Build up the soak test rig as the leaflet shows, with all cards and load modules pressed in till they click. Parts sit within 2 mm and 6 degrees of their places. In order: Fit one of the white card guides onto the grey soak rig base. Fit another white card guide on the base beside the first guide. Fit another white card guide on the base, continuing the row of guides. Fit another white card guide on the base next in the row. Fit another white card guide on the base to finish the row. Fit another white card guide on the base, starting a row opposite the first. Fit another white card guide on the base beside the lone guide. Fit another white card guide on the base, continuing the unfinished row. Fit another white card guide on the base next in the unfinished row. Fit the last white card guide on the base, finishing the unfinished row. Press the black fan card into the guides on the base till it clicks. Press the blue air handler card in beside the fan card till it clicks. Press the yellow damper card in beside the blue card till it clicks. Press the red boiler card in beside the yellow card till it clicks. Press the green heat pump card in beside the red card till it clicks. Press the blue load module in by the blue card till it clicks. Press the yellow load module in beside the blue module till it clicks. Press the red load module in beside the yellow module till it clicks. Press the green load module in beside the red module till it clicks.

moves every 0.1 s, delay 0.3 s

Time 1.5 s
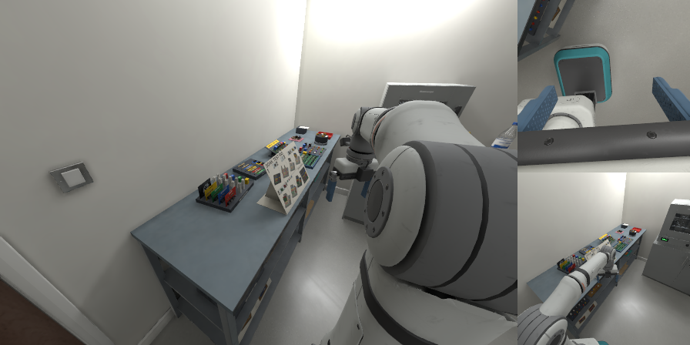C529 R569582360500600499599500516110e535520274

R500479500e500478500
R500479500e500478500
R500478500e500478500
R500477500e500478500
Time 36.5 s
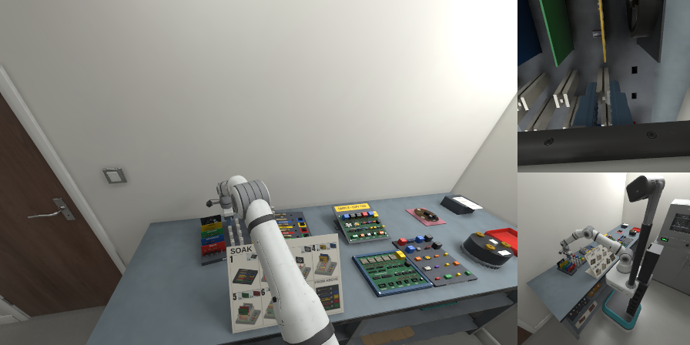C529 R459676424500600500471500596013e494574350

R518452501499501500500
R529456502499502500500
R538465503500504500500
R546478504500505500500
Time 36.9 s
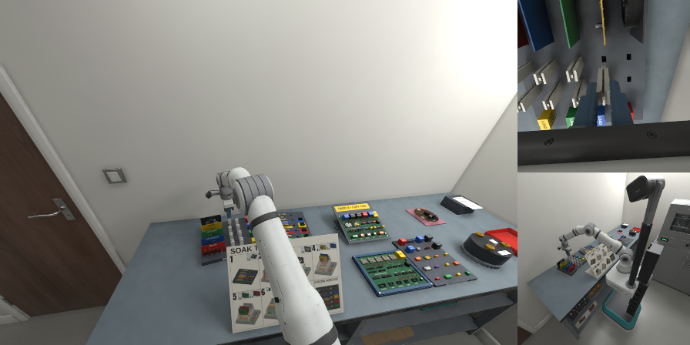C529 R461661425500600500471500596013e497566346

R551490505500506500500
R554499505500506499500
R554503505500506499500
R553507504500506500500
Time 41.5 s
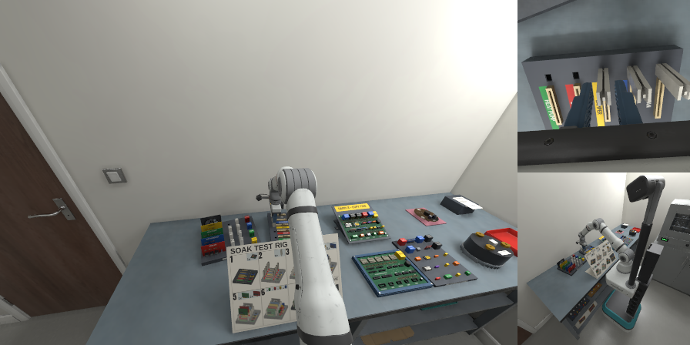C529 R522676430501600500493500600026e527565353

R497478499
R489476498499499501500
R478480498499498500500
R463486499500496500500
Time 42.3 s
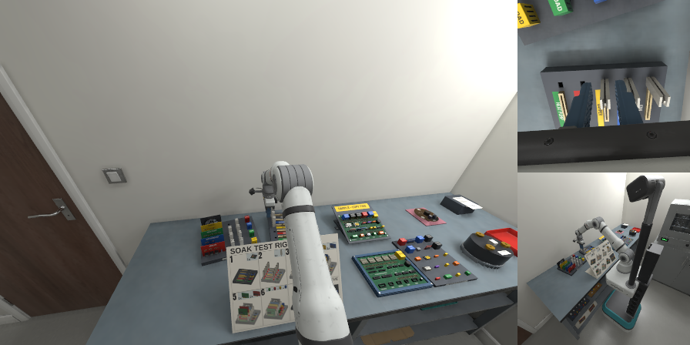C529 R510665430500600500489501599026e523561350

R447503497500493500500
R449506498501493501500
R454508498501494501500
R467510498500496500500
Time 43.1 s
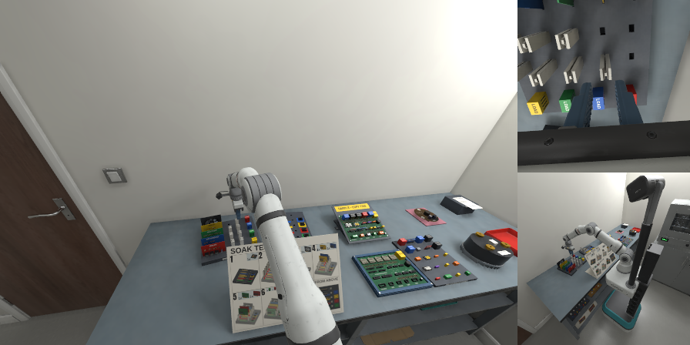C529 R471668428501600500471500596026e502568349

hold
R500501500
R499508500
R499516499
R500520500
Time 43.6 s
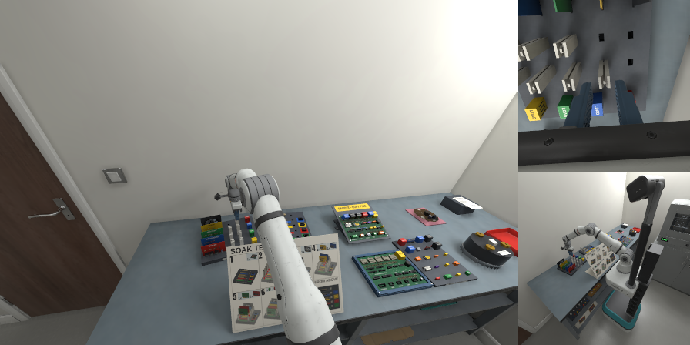C529 R470669428500600500471500596026e501569350

R500518500
R500512500
R500506500
hold
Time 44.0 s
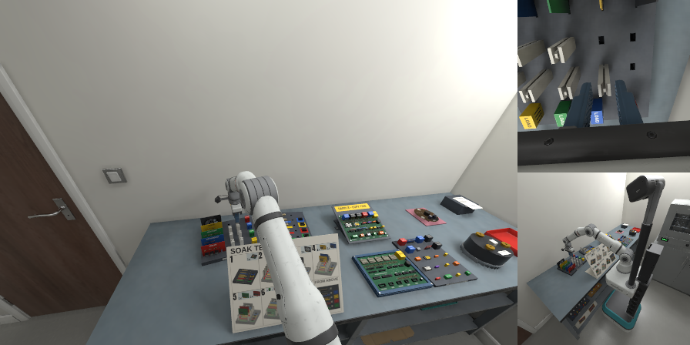C529 R470674427500600500471500596026e500572351

hold
R500500499500500500474
hold
hold
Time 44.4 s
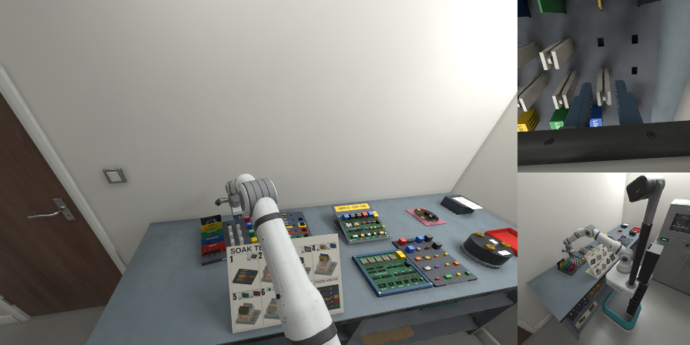C529 R470678428500600500471500596026e500574352

hold
hold
hold
R500498500
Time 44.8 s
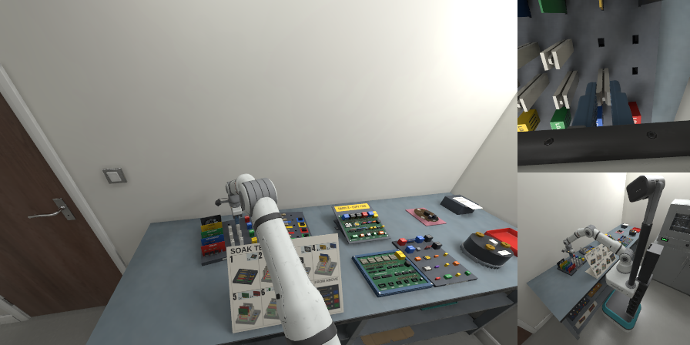C529 R470678427500600500471500596013e500574352

R500491500
R501481500
R504472499
R510468498
R523468496499502500500
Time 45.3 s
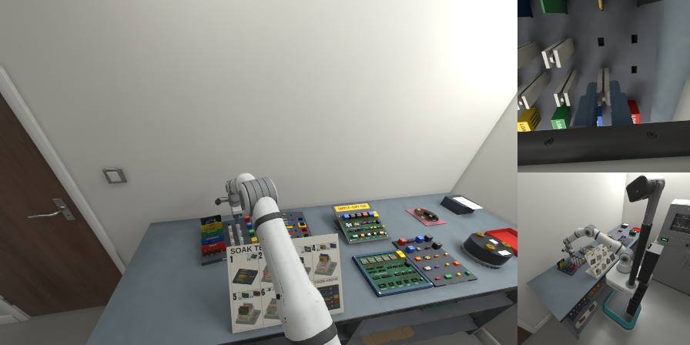C529 R470676427500600500471500596013e500573351

R536472495499504500500
R545479493500506500500
R549486492500507500500
R551493492500507500500
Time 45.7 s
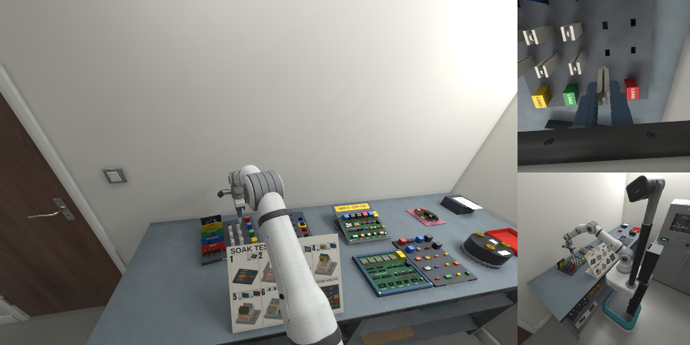C529 R479662426500600500473500596013e506563347

R552498493500507500500
R551504493500507500500
R550508492500507499500
R546515493500506499500
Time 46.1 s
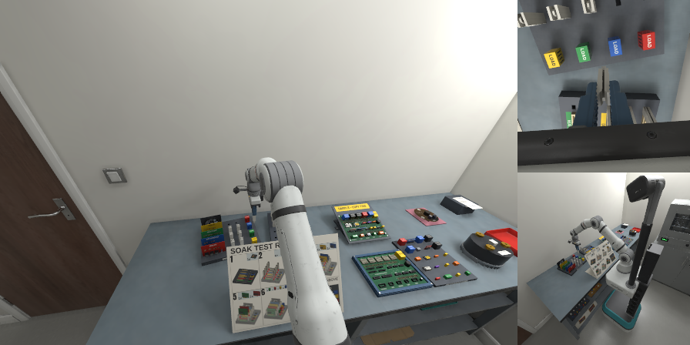C529 R499658423500600500483500599013e517554343

R540520494500505500500
R527521496
R514517498
R504510499500500499500
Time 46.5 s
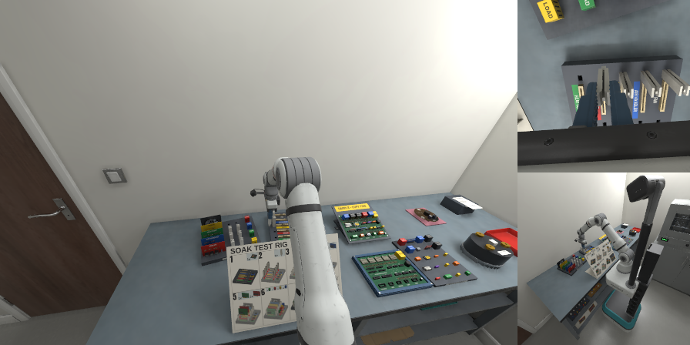C529 R519664420500600500492500600013e526553344

R501504499
hold
hold
R500503500
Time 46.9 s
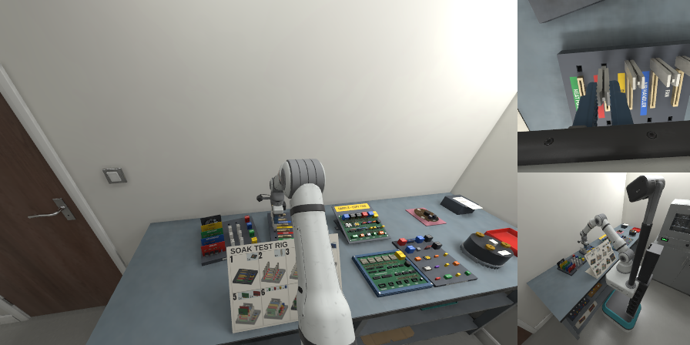C529 R522669420500600500493500600013e528554345

R500507500499501500500
R500509500
R500508500
R500510500
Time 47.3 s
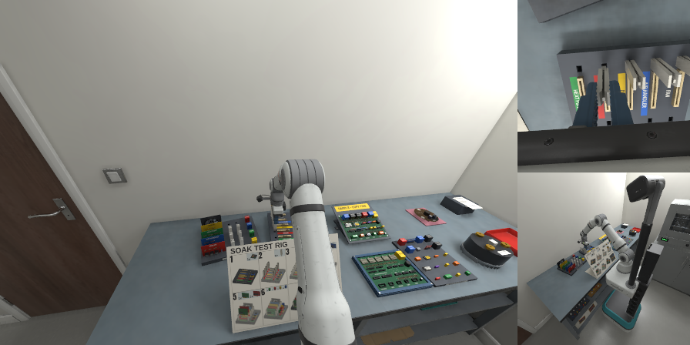C529 R522670420500600499493501600013e527555346

R500512499
R500511499
R500508499
hold
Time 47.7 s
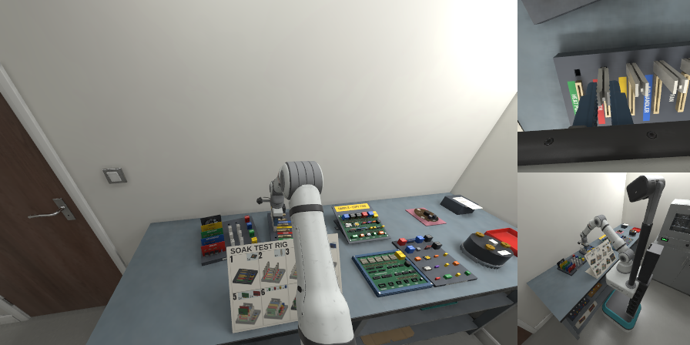C529 R522674420500600499494501600013e527557348

hold
R500500500500500500500
hold
hold
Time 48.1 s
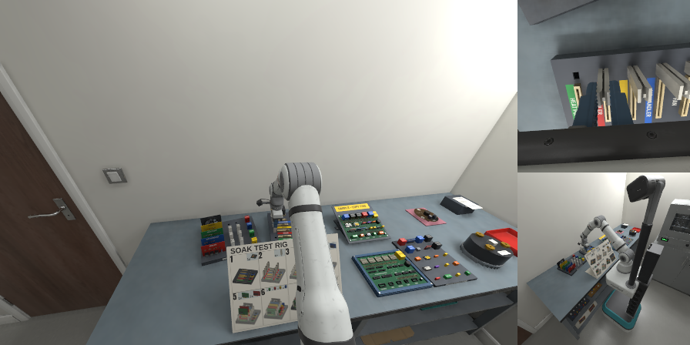C529 R522676420500600500494500600013e527558348

hold
R500500500500500500513
hold
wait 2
R500495500
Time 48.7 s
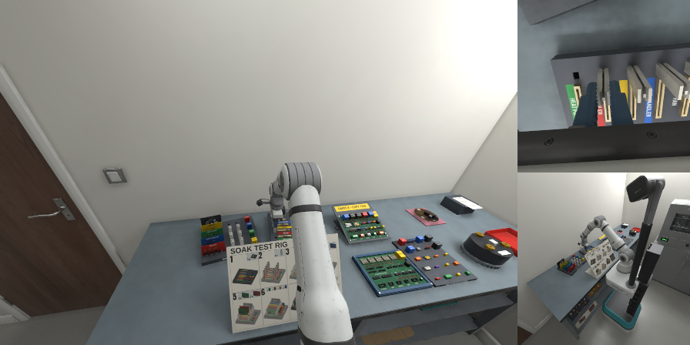C529 R522676420500600500494500600015e527558348

R500486499499500500500
R497478499
R489477498500499500500
R477482497500498500500
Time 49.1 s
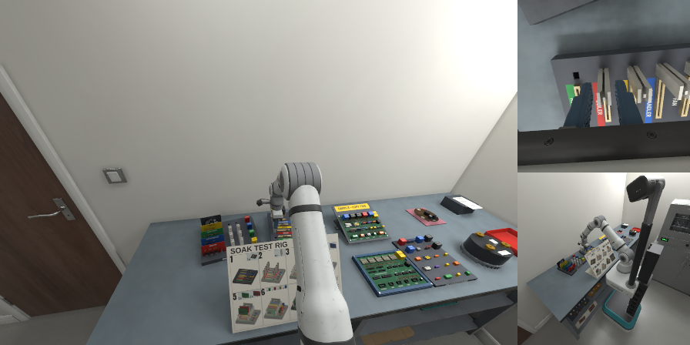C529 R522675420500600500494500600026e527558348

R464486496500496500500
R454490496500495500500
R449493495500494500500
R448496494500494500500
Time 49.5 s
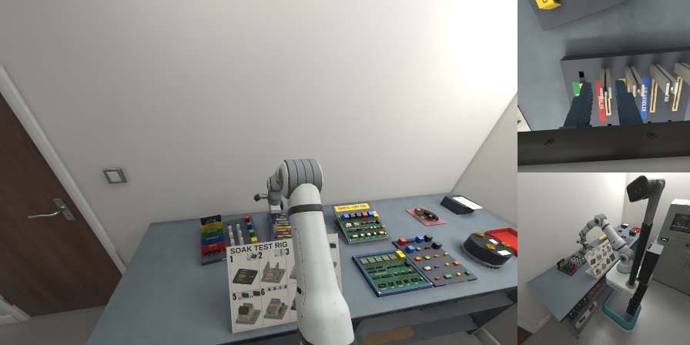C529 R516666419500600499492501600026e523553344

R448498494500493501500
R448500494500493501500
R449502494501494501500
R450504495501494500500
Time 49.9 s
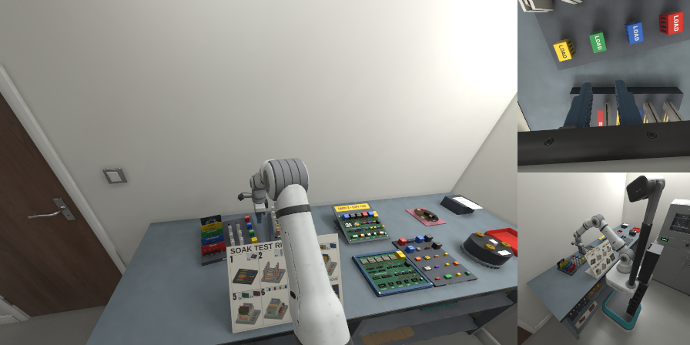C529 R498664417501600499484501599026e515553342

R452506495500495500500
R458509496500496500500
R471510497500497501500
R484508498
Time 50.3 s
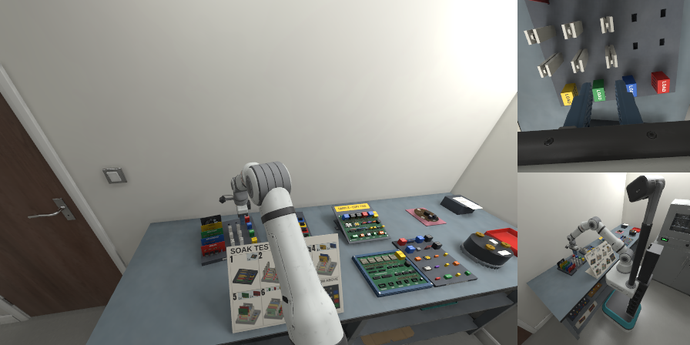C529 R476664415500600500475500597026e504556341

R494504499
hold
R500500500
hold
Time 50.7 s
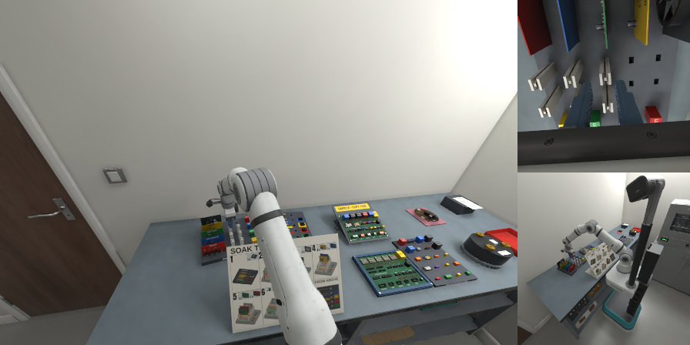C529 R463668413500600500471500596026e497561342

R500503500
R500511500
R500518500500500499500
R500520500
R500516500
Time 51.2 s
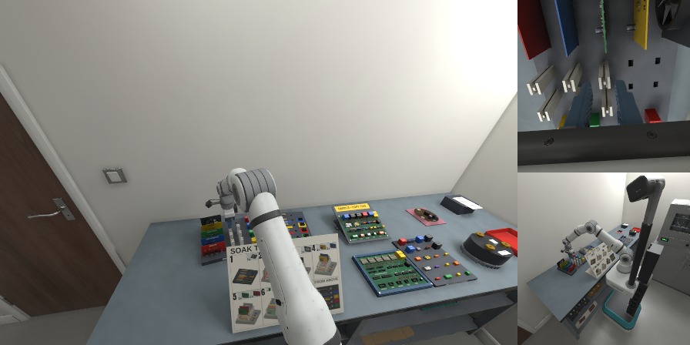C529 R462669414500600500471500596026e497561342

R501510500
R501505500
hold
hold
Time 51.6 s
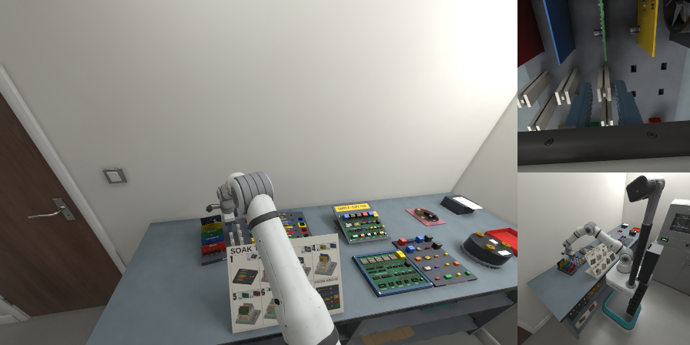C529 R462676414501600500471500596026e496565344

R500499500500500500474
hold
hold
hold
hold
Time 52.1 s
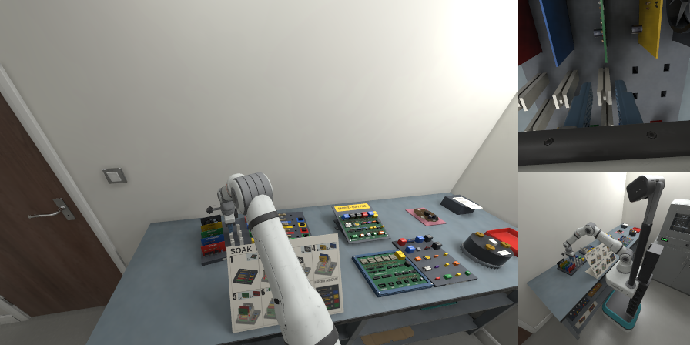C529 R463678414501600500471500596025e496566345

hold
hold
R500493499
R500483499
R501471499
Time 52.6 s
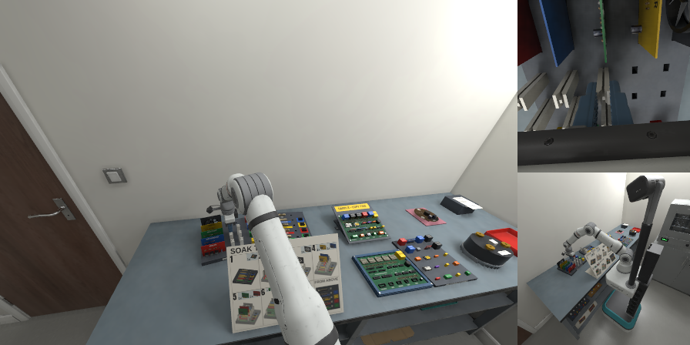C529 R463678414501600500471500596013e496566345

R503463500
R508456500
R515452499500501500500
R525455497500502500500
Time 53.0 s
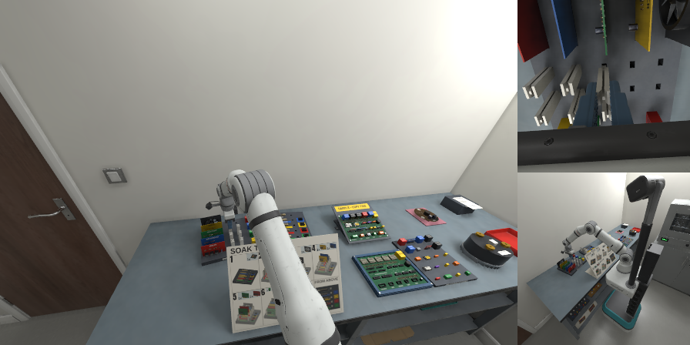C529 R463669413501600500471500596013e497562343

R534462497500503500500
R543475497499505500500
R549487497499506500500
R552497496500506500500
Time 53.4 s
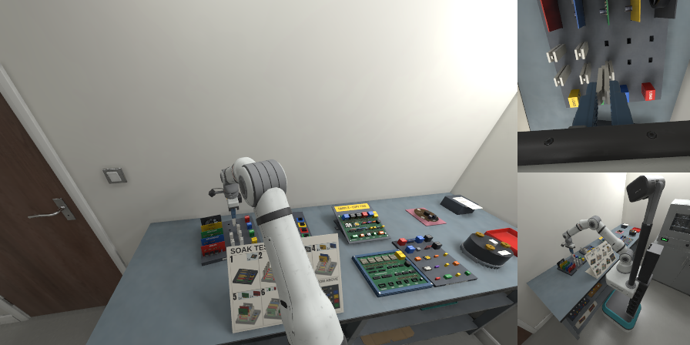C529 R471651413500600501472500596013e502552337

R553502496500506500500
R553507496500506499500
R552513497500506499500
R549520497500506500500
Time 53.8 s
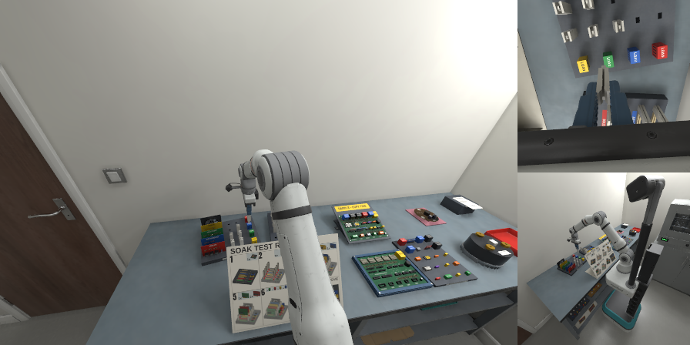C529 R491646412500600500480500598013e513544333

R545526497500506500500
R538533497500504499500
R530537498500503499500
R518533499
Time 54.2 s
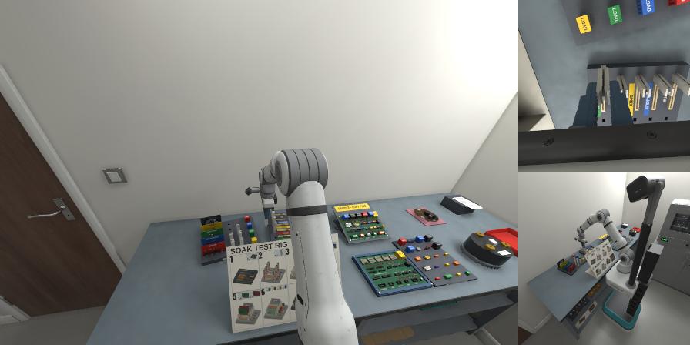C529 R512652410500600500489500599013e522543333

R509525499
R503513500
R500505500
hold
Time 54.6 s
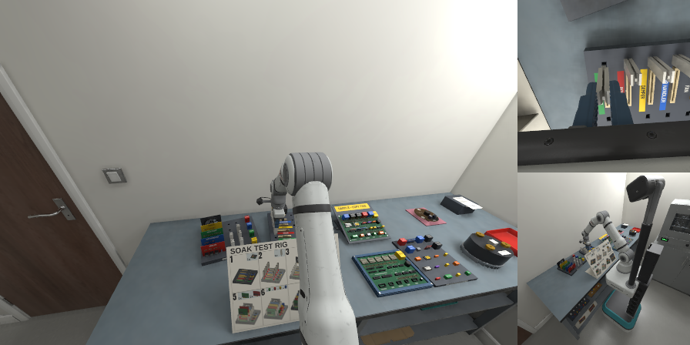C529 R523667409500600500493500600013e528548339

hold
R499502500
R499505500
R499507500499500500500
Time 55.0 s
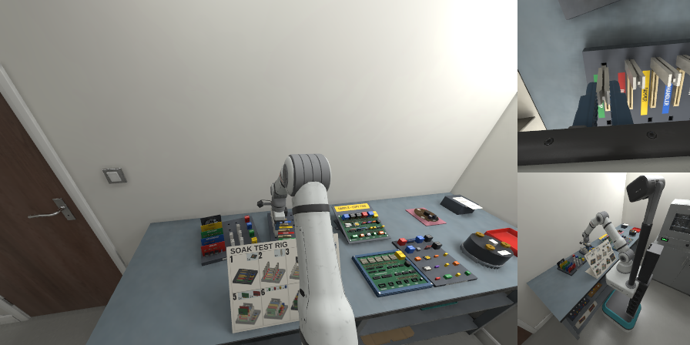C529 R523669410500600500493500600013e528549340

R500508500
R500510500
R500512499
R500511499
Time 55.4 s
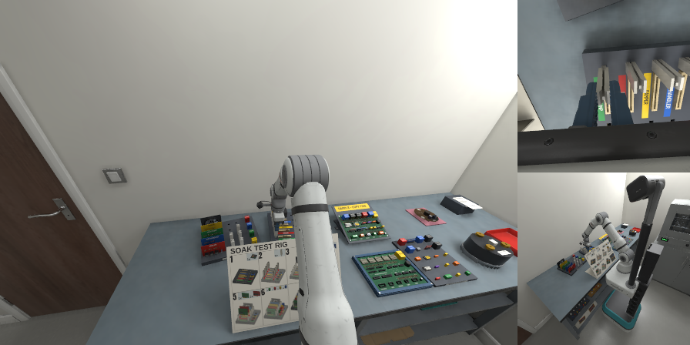C529 R523671410501600499493501600013e528550341

R500508499
R500505499
hold
hold
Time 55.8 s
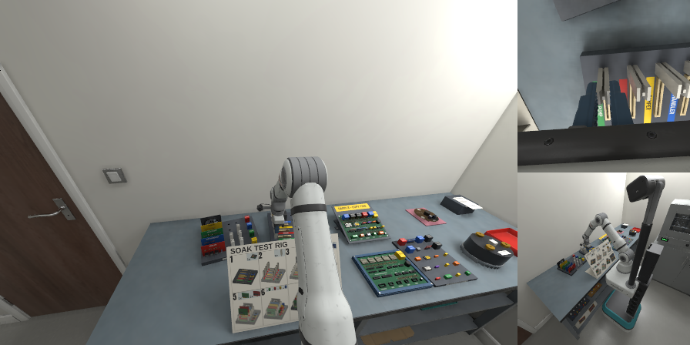C529 R523675410500600499493501600013e527552343

R500500500500500500500
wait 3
R500500500500500500513
hold
hold
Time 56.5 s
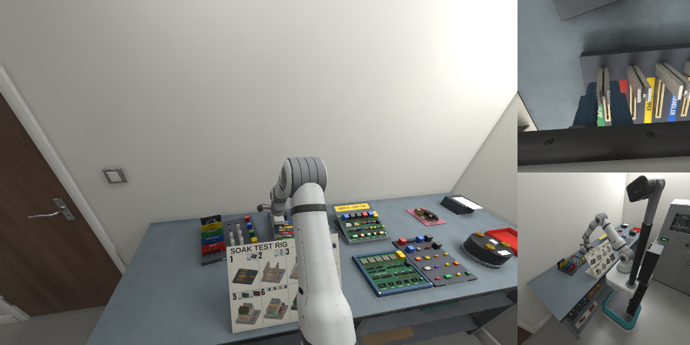C529 R523676410500600500493501600013e527552343

hold
R500495500
R500485499
R496478499
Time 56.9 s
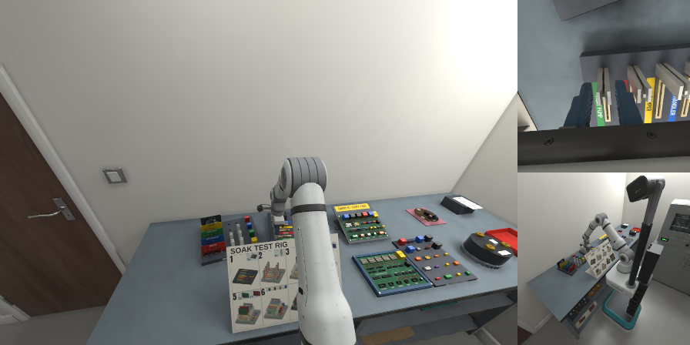C529 R523676410500600499493501600026e527552343

R488477501500499500500
R476481504500497500500
R463486506500495500500
R453490506500494500500
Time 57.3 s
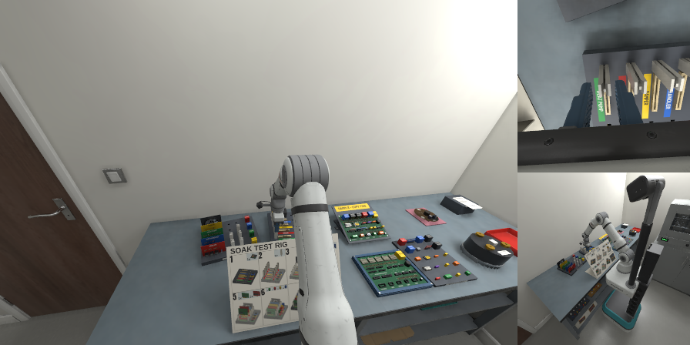C529 R521668410500600500493500600026e526549340

R448494507500493500500
R447498507500492501500
R448501507500492501500
R449503507501493501500
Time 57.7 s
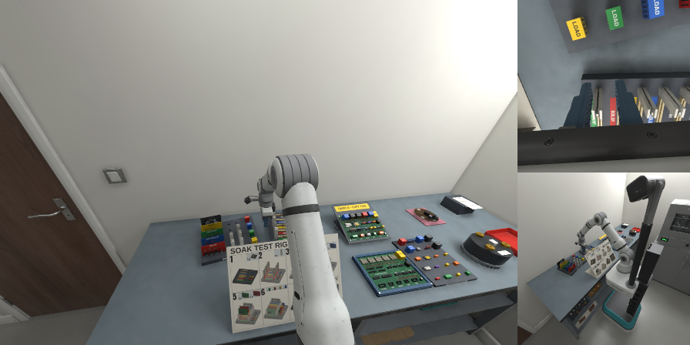C529 R506664412501600500486500599026e521549339

R451506507501494500500
R458509506500494500500
R471511504
R484509502500498501500
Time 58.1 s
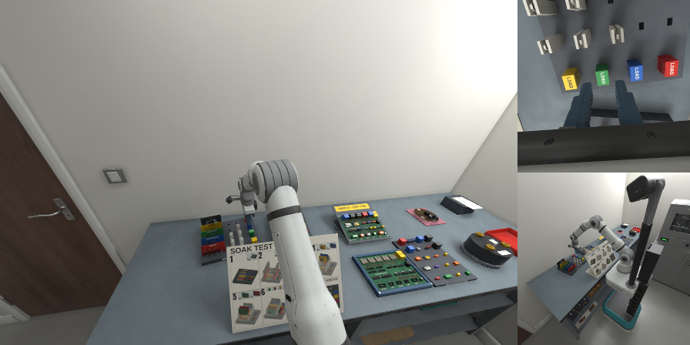C529 R484665415500600500475500597026e510553341

R493504501
hold
hold
R501500500
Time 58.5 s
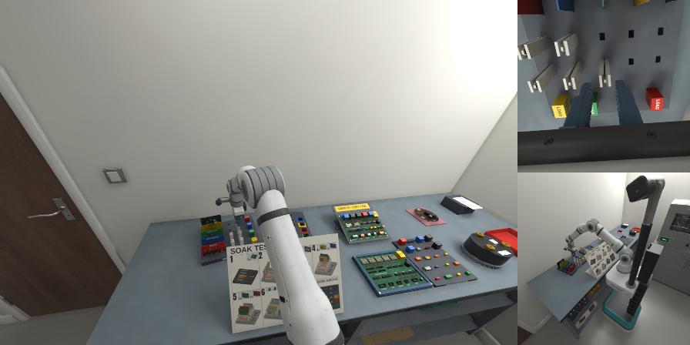C529 R473668417500600500470500595026e503559344

hold
hold
R500507500
R500515500500501499500
R500519500
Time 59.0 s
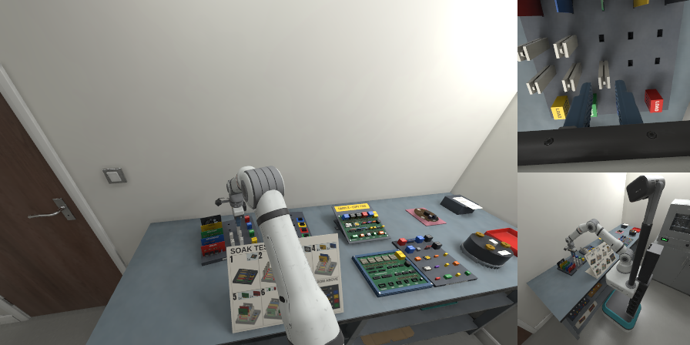C529 R473669417500600500470500595026e502560344

R500519500
R501513499
R501507500
R500503500
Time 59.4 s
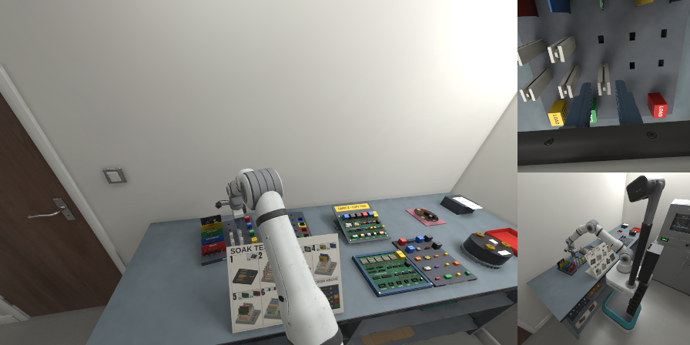C529 R473674417501600500471500596026e502562345

hold
hold
R500499500500500500474
hold
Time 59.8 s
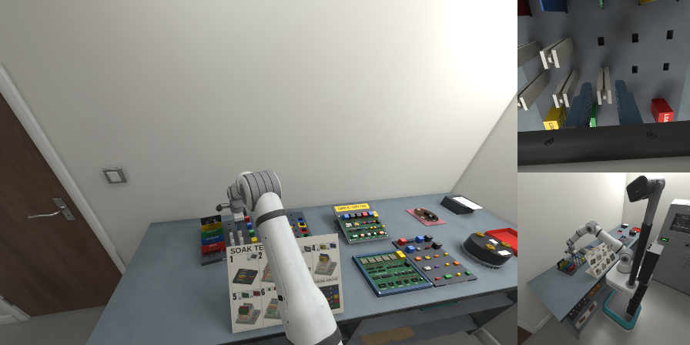C529 R473678417501600500471500596026e501564347

hold
hold
hold
hold
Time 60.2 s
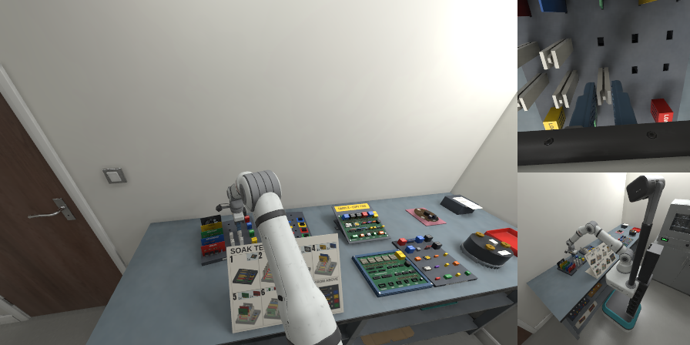C529 R473678417501600500471500596014e501564347

R500496499
R500488499
R502477500
R505467502
R512461505
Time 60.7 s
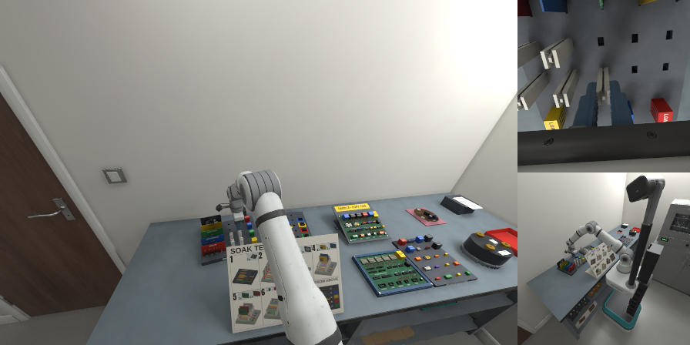C529 R473677417501600500471500596013e501564346

R523460510500501500500
R534464515500503500500
R542471519500504500500
R545478521500504500500
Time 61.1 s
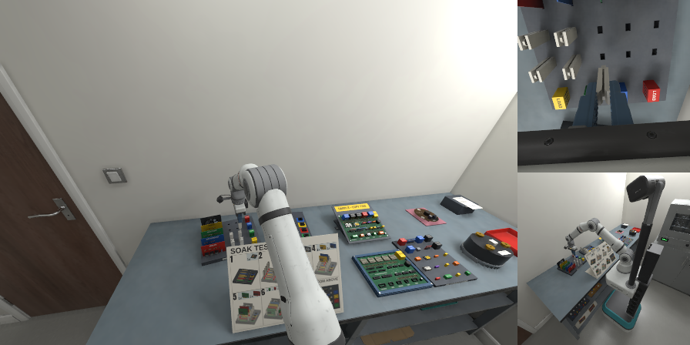C529 R477663418501600500471500596013e504558343

R547483522500504500500
R549488522500504500500
R550493522500504500500
R549498522500505500500
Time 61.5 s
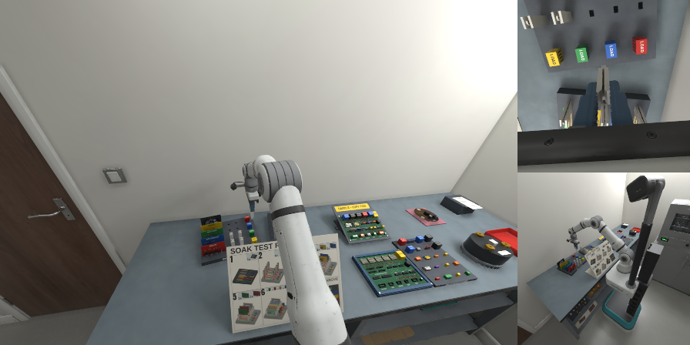C529 R494651426500600500476500597013e513555343

R549502522500505500500
R549504523501505499500
R549508523501505499500
R548513522500504500500
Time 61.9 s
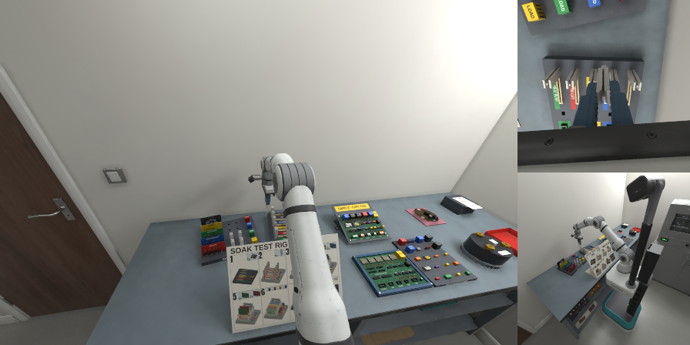C529 R514649436500600500483500599013e523558348

R547518521500504500500
R544523519500504500500
R537529517501503499500
R528531513
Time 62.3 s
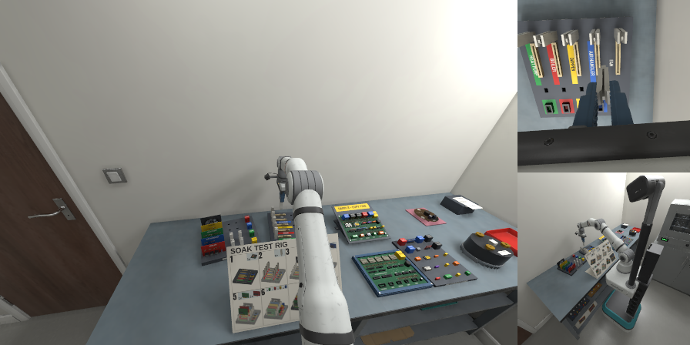C529 R535653446500600500489500599013e533568355

R516528508501501500500
R508519503
R502508500500500500500
R500501500
